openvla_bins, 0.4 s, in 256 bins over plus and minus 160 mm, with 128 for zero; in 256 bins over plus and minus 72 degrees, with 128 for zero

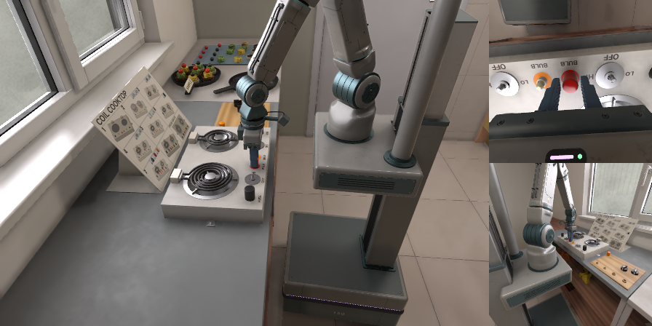R 31 -11 984, 5 80 60, -12 60 -79, 31. Base. Camera 668, -4 -80 -60

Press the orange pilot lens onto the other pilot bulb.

110 87 148 128 128 128 84 128 128 128
